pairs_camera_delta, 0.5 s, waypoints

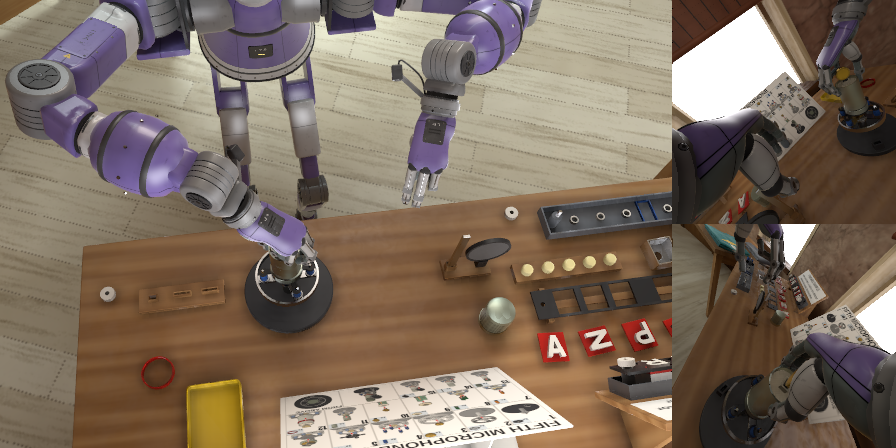R -88 46 1043, -3 47 88, 95 29 -12, 47, tips 14 13 124, 24 75 125, 6 75 126, -10 41 60. L 138 -67 1059, -7 63 77, 18 -75 63, 46, tips 15 -16 124, 24 -77 125, 6 -77 125, -10 -40 66. Base. Camera 1147, 3 -46 -89

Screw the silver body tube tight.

R: position x=-1 y=+0 z=+1 rotation rx=-1.0 ry=+23.1 rz=+43.8 grip=-15 thumb thumb_x=+3 thumb_y=+21 thumb_z=-3 index index_x=-1 index_y=-12 index_z=-2 middle middle_x=+0 middle_y=-11 middle_z=-3 ring ring_x=+0 ring_y=+1 ring_z=-3 | L: position x=+0 y=+0 z=+0 grip=+1 thumb thumb_x=+0 thumb_y=+0 thumb_z=+0 index index_x=+0 index_y=-1 index_z=+0 middle middle_x=+0 middle_y=+0 middle_z=+0 ring ring_x=+0 ring_y=+0 ring_z=+0 | base forward=+0 left=+0 turn_left=+0.0
